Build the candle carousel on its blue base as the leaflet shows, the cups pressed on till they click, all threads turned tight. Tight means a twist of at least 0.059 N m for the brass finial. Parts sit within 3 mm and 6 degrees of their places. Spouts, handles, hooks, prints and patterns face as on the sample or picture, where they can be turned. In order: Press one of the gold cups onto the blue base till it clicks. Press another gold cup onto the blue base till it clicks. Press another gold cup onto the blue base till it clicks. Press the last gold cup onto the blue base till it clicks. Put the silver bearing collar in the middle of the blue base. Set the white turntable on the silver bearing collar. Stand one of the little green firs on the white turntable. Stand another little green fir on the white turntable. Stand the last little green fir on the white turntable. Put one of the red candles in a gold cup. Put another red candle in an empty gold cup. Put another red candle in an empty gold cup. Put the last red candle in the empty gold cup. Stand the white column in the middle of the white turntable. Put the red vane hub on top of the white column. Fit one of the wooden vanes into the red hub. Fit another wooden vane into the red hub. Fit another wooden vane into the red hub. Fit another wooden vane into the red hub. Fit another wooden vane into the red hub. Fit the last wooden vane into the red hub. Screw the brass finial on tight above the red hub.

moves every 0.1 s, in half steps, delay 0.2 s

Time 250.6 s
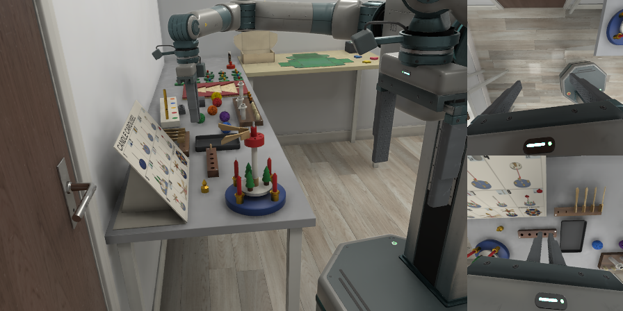C525 R466600535504600500508500600015e508532606 L561571379500600500478500598128e632528340

R443560601500482500500
R450554587500484500500
R461546568502488500500
R474536543502492502500
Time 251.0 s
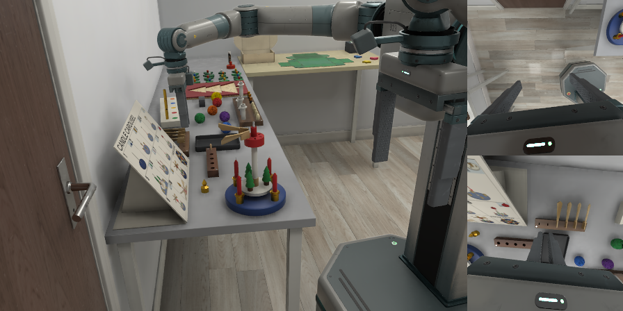C525 R456611552505600500497500600015e512538613 L560571379500600500478500598128e632529340

R487530523
R497518510500498502500
R500508504
hold
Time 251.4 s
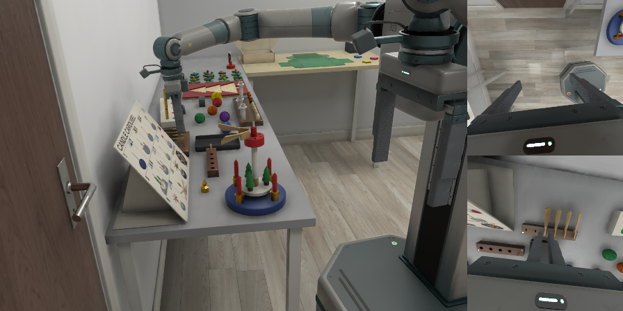C525 R451618559505600501492500600015e512541615 L560571379500600500478500598128e632529340

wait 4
R502498500
hold
hold
R500512498
R500524496500500498500
R502536496
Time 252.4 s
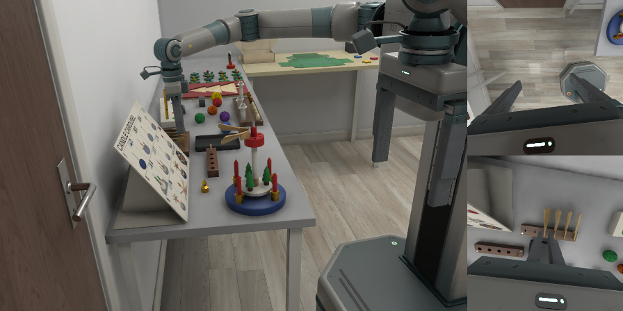C525 R451618559505600501492500600015e513542615 L560571379500600500478500598128e632528340

R502536498
R502532502
R502522502
R502514502
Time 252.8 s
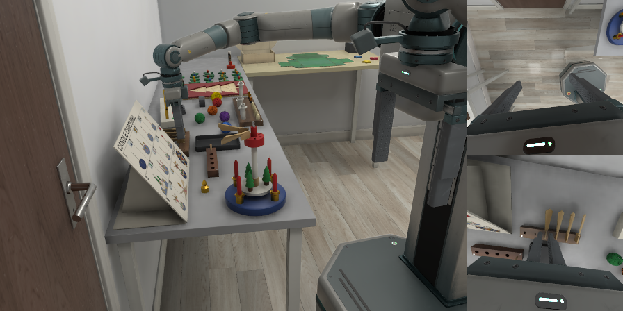C525 R451623559506600501492500600015e512544613 L560571379500600500478500598128e632529340

hold
R500502502
hold
R500500502500500502485
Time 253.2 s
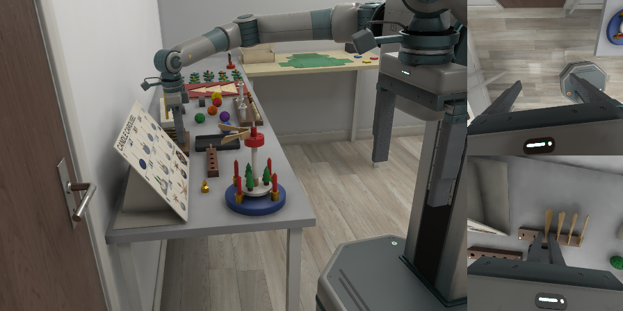C525 R451627559506600501492500600015e512546613 L560571379500600500478500598128e632528340

hold
hold
hold
hold
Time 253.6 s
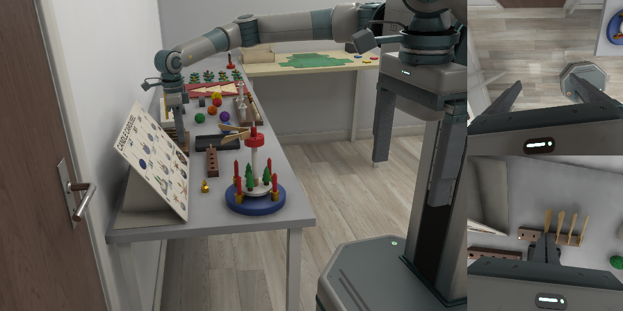C525 R452627559505600501492499600002e512546613 L561571379500600500478500598128e632528340

hold
R498480500
R498462500
R496442500e498468500
R498432496498502502500
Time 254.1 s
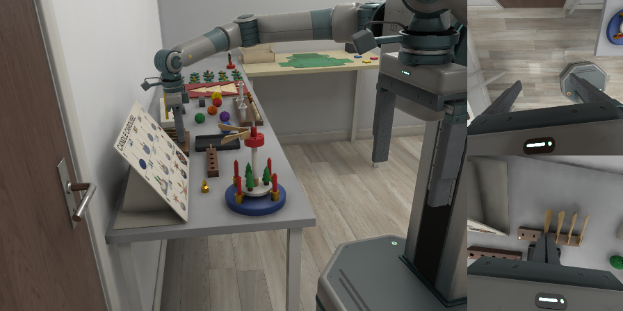C525 R452626559506600501492499600002e512546613 L560571379500600500478500598128e632529340

R513432479500512500500
R530436460500524500500
R543436442502536500500
R551434429502542502500
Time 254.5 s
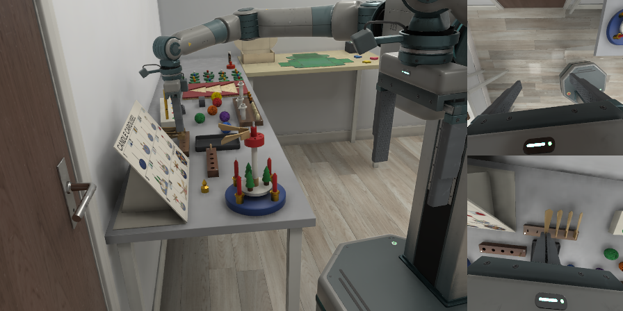C525 R452615557505600500496500600002e512540614 L561571379500600500478500598128e632528340

R556432423502544502500
R558432421500546502500
R560434421500546500500
R560438419500546500500
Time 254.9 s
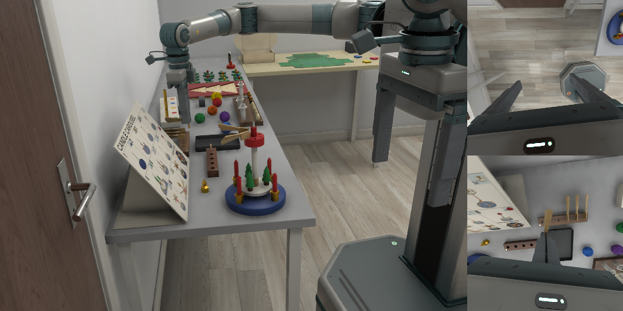C525 R460604545503600501520499598002e511535612 L560571379500600500478500598128e632528340

R560444417500546500500e484464457
R562448415500546500500
R562452415500548500500
R564452413500548500500
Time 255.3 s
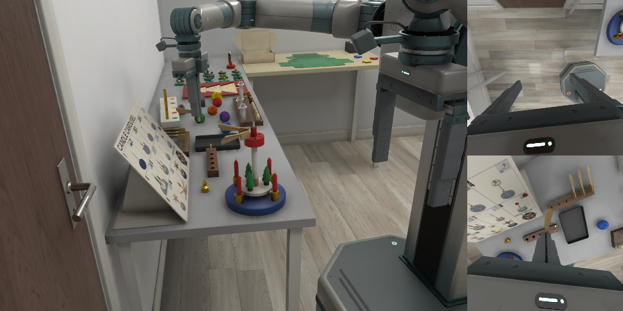C525 R470594531503600500546498589002e509530607 L560571379500600500478500598128e632528340

R564452413500546502500
R564452413500546502500
R564454413500546502500
R564456413500546500500
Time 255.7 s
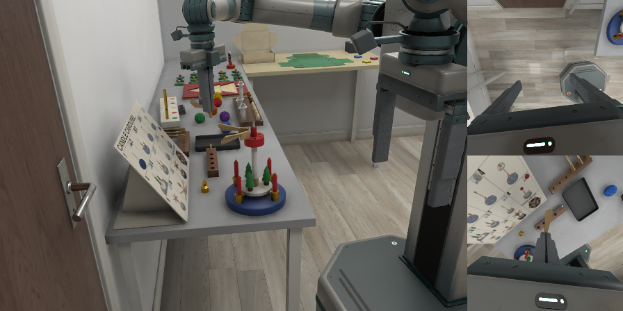C525 R480586515502600500569499573002e506524597 L560571379500600500478500598128e632528340

R566464413500546500500
R566470413500546502500
R568480411498548502500e494468418
R566490409498548502500
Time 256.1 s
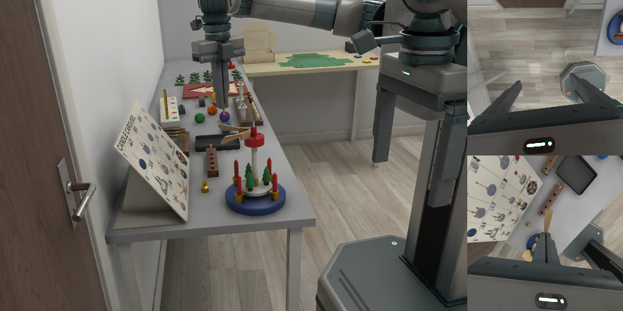C525 R491579500501600501586499551002e504518585 L561571379500600500478500598128e632528340

R564500411498546500500
R562506417498542500500
R549510435498534500500
R536510454498524500500
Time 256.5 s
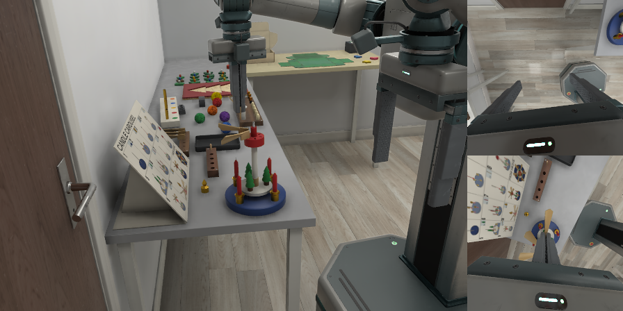C525 R502578484500600500597500526002e503513571 L561571379500600500478500598128e632528340

R521510475498514500500
R511510489
R506510498
R504508500
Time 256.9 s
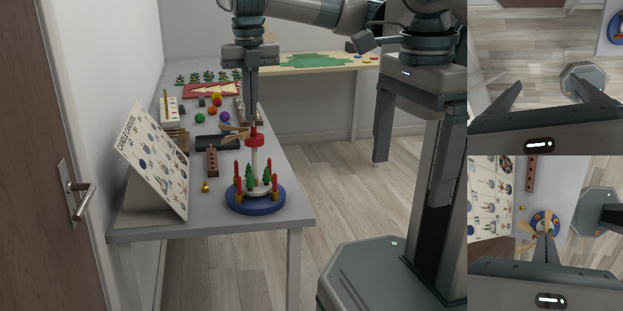C525 R507580476500600500599500512002e502513562 L561571379500600500478500598128e632528340

R502506500
hold
hold
hold
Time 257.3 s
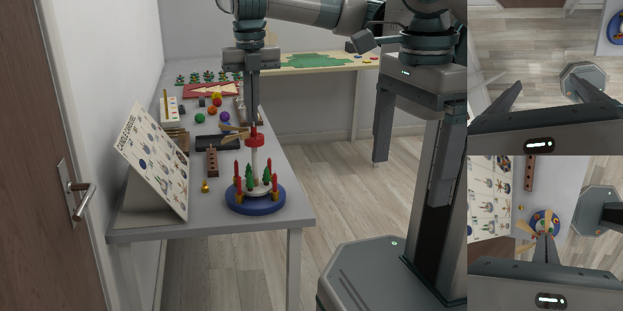C525 R508581475500600499599500512002e502514561 L560571379500600500478500598128e632528340

hold
hold
R502498504
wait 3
R502502504502500500500
R502504506
R504508506
R502510504
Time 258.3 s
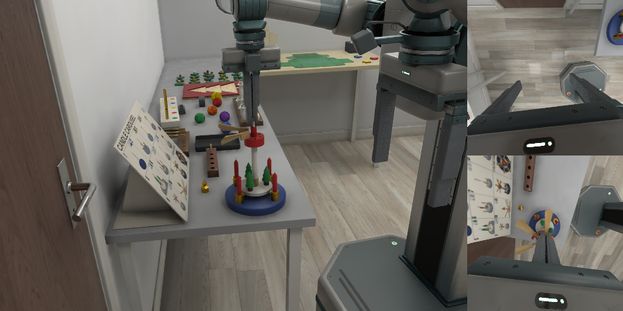C525 R508582476500600500599500512002e502514561 L561571379500600500478500598128e632528340

R502512504
R502512504
R502508502
R502504502
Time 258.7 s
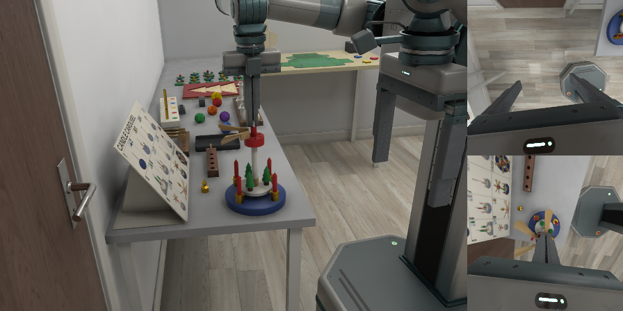C525 R508584476500600500599500512002e502515561 L561571379500600500478500598128e632528340

hold
hold
hold
R502508504498502500500
R502518504496504500500
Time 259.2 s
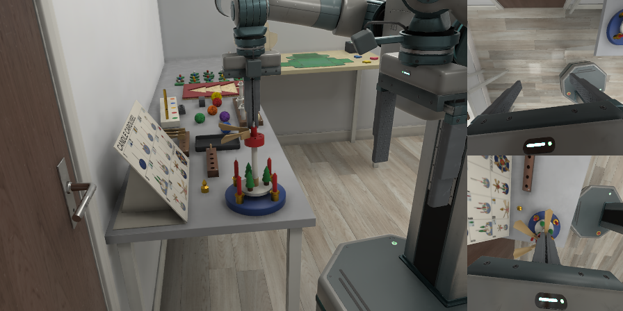C525 R508585476500600500599500512002e502516561 L561571379500600500478500598128e632528340

R500526504
R500526504
R500520502500502500500
hold
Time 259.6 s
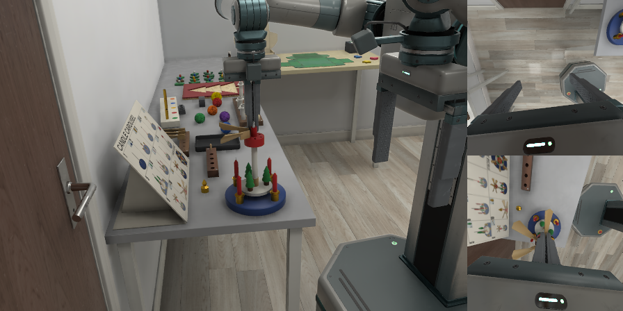C525 R508587476500600498599500510002e502517562 L561571379500600500478500598128e632528340

hold
hold
R502508504502500500508
R502500504500500500510
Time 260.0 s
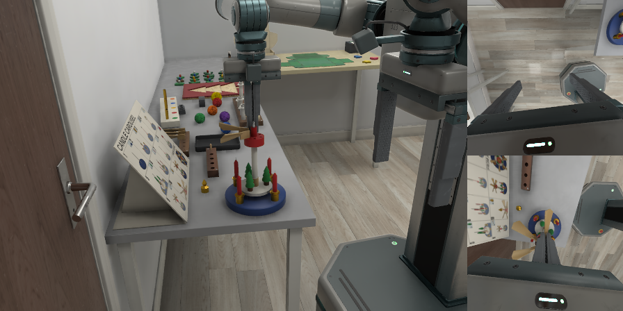C525 R508588476500600498600501510002e501518562 L561571379500600500478500598128e632528340

R502496504500500500508
hold
hold
hold
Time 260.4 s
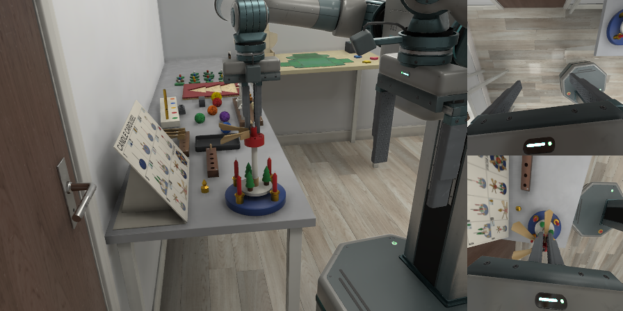C525 R508588476500600498600500510011e501518562 L560571379500600500478500598128e632528340

hold
hold
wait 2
R500484502
R500470502
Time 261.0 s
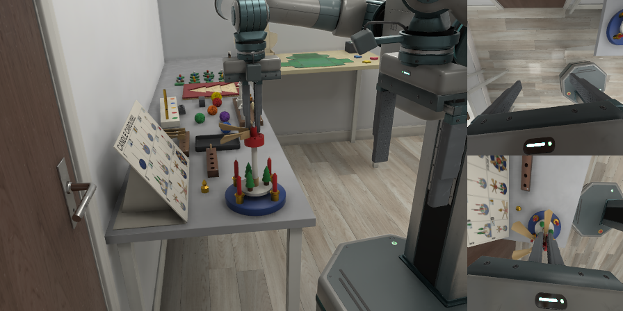C525 R508588476500600498600500510011e501518562 L560571379500600500478500598128e632528340

R502454502
R500450506500502500500
R485462529500512500500
R467478556500524498500e503488552
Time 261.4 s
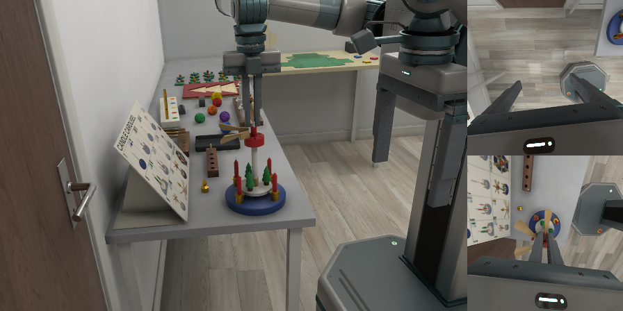C525 R508583476500600498600500510011e502516562 L560571379500600500478500598128e632528340

R450492581500536498500e504494574
R443500595500544498500
R441506599502546498500
R441512599502546498504
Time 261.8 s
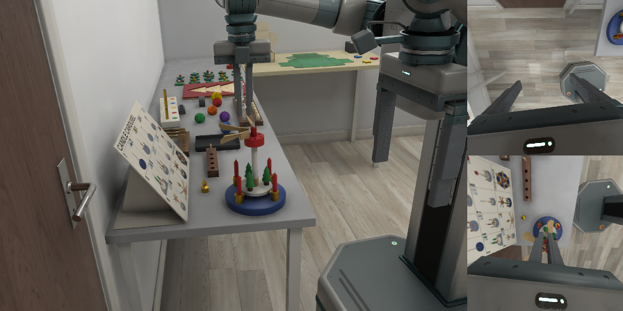C525 R502579485500600498600500495011e503513570 L560571379500600500478500598128e632528340

R441518597502546498500
R441526597502546498500
R441534597502548498500
R441540597502548498500
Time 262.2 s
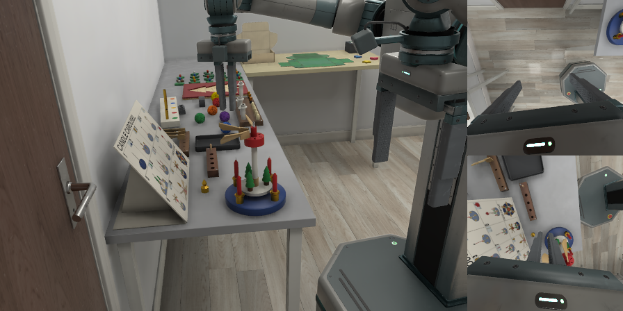C525 R492581502501600499595498468015e504514585 L561571379500600500478500598128e632528340

R441542595502546500500
R443544595502546500500e517522561
R443544595502546500500
R443544595502546498500
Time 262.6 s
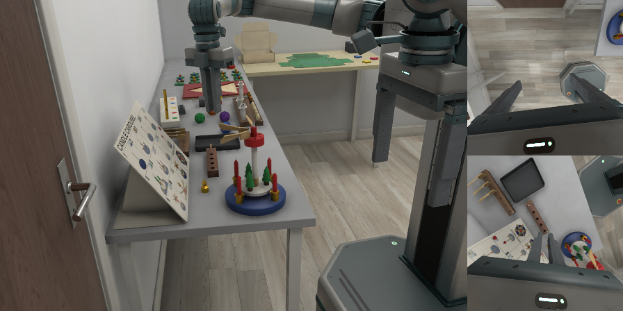C525 R481588518503600499582497443015e507519598 L560571379500600500478500598128e632528340

R443544595502546498500
R443546593502546498500
R443546593502548500500
R445548593504548500500
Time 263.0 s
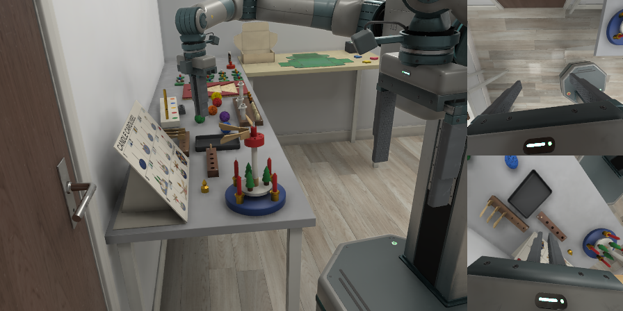C525 R472596534504600499563497423015e510523608 L560571379500600500478500598128e632528340

R445548593504546500500
R445550593504546500500
R444550591502546500500e509524520
R446548587502544500500e507520514
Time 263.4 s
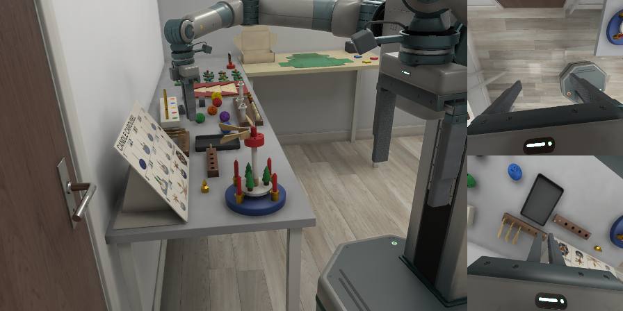C525 R462605550505600500539498408015e513528615 L561571379500600500478500598128e632528340

R454544574502538500500
R465538558502532500500
R478532537502520502500
R489528523
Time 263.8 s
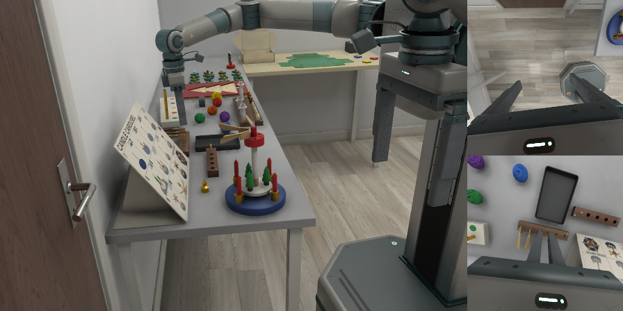C525 R453613564506600499515498401015e514532618 L560571379500600500478500598128e632528340

R497518510
hold
hold
R502498500500500500500
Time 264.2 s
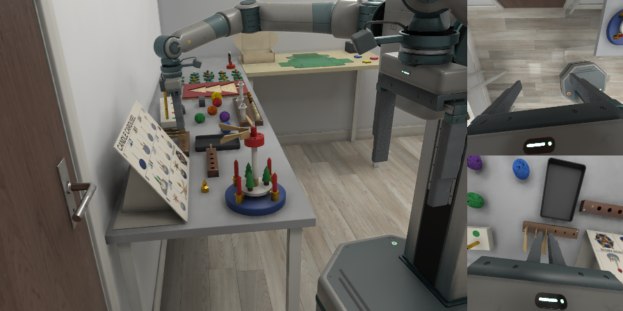C525 R451617567505600500509499400015e514535618 L560571379500600500478500598128e632528340

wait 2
R504512498
R506524496
R506538496
R504540498
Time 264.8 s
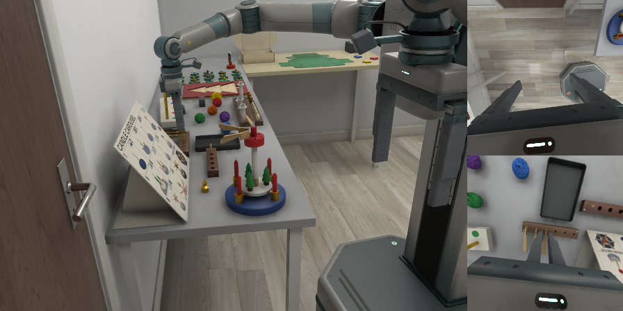C525 R451619567505600500509499400015e514535618 L560571379500600500478500598128e632528340

R504536500
R502526500
R502516500
R502506500500502500500
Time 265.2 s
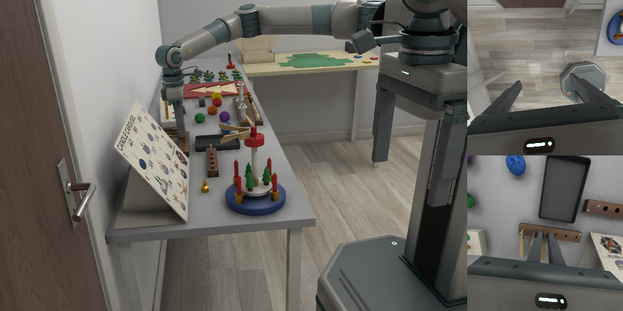C525 R451625567505600500509499400015e514538617 L560571379500600500478500598128e632528340

R502502502
hold
hold
R500498502500500500485
hold
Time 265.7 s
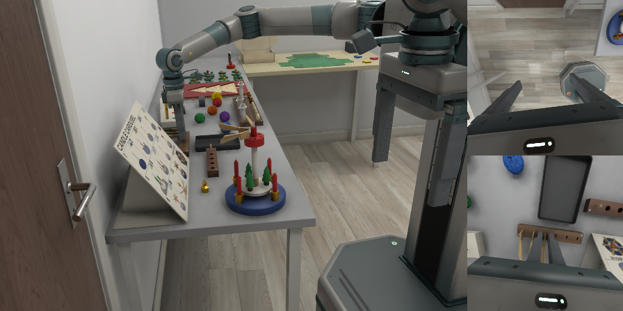C525 R451627567506600500508499400015e514539617 L560571379500600500478500598128e632528340

hold
hold
hold
hold
R500480500
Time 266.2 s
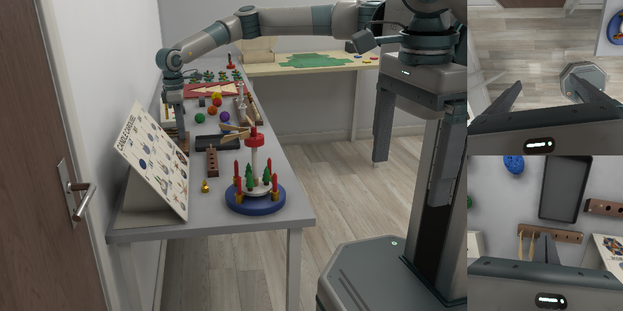C525 R451627567506600500508500400002e514539617 L560571379500600500478500598128e632528340

R500462500
R498444500
R500436498500498500500
R509436486498486500500
R521438471498474500500
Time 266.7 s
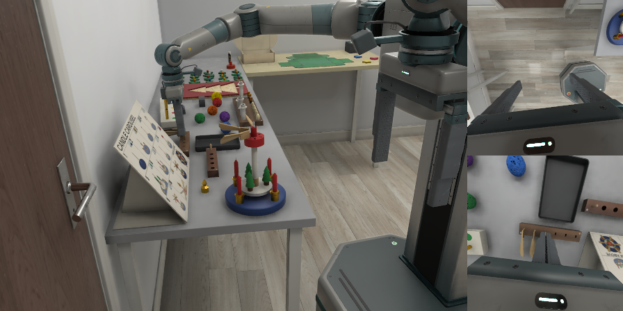C525 R451622567506600500508499400002e514537617 L560571379500600500478500598128e632528340

R530440456498462500500
R536438450498456500500
R539438446498452500500e493466484
R539436446498450500500
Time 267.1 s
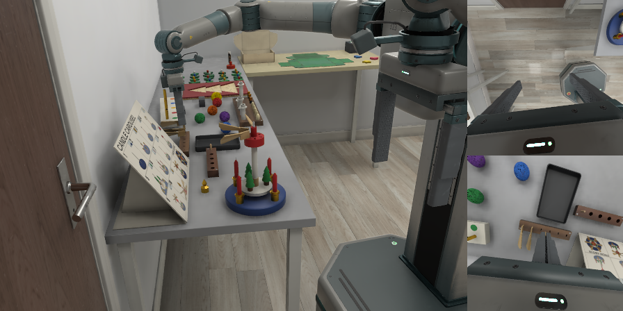C525 R453612562505600500520499402002e514533618 L560571379500600500478500598128e632528340

R541438444498450500500
R541438444496452500500
R543444444496452500500
R545446442496452500500
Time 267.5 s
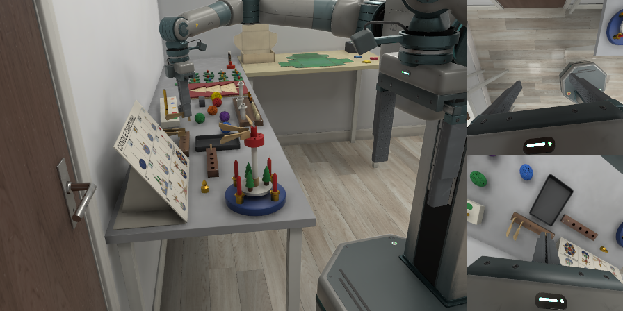C525 R459601553505600500547498412002e514527616 L561571379500600500478500598128e632528340

R549450441498452500500
R551452439498452500500
R553456439498452500500
R555460439498452500500
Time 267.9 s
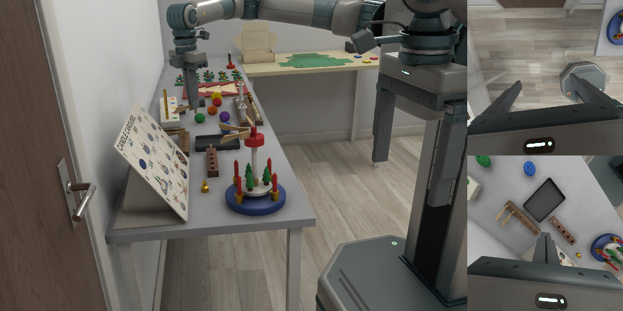C525 R467592543504600500570497429002e513523613 L560571379500600500478500598128e632528340

R557464439498452500500
R557466439498450500500e488480467
R559468437498450500500e488478463
R561470437498452500500
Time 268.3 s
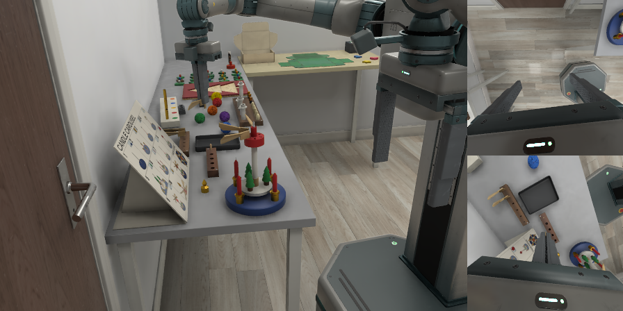C525 R476585532503600500588497452002e511519608 L560571379500600500478500598128e632528340

R563472437498452500500
R563472437498452500500
R561472437498452500500
R561472439498452500500
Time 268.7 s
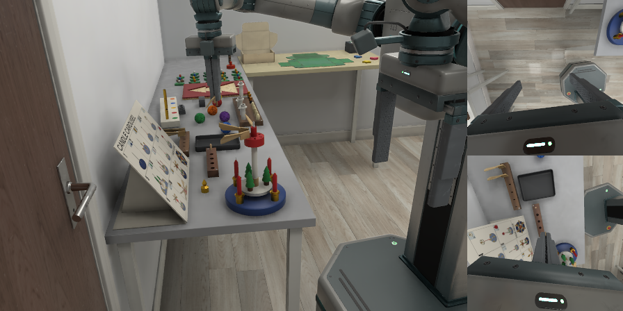C525 R486580521503600500598497479002e509516602 L561571379500600500478500598128e632528340

R561470437498452500500
R563472437498450500500
R563472437498452500500e489482440
R561472439498452500500e491480438
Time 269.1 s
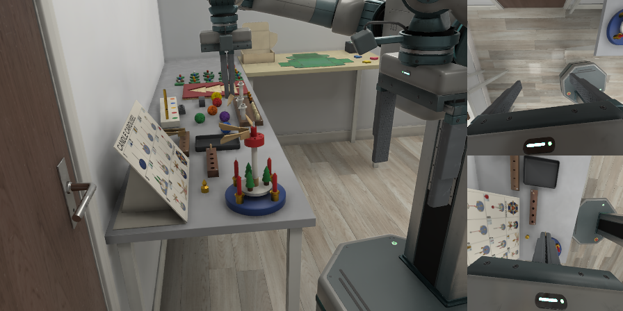C525 R496575510502600500600498508002e507513593 L560571379500600500478500598128e632528340

R561472439498452500500e493478436
R561472437498450500500
R559476437498452502500
R553482437498452502500
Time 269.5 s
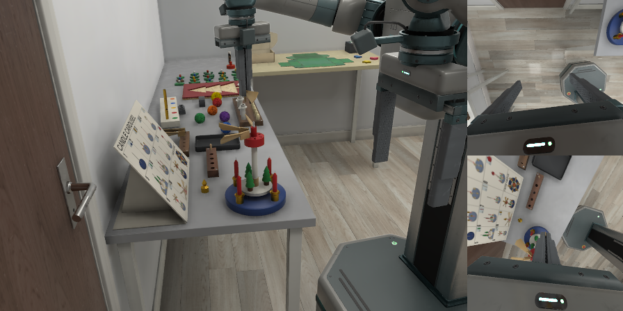C525 R506571498502600500593498536002e505509583 L560571379500600500478500598128e632528340

R543492436498452500500
R531506436498452500500
R515522435500452500500
R503534434500452502500
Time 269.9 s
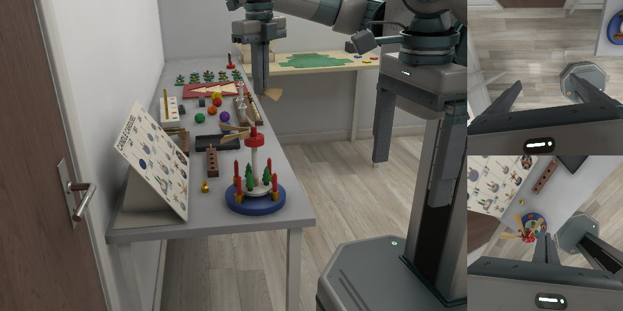C525 R515568487501600500579499562002e504507571 L561571379500600500478500598128e632528340

R495544434498452502500
R491546438498456502500
R492540452498464502500
R494532468498474502500
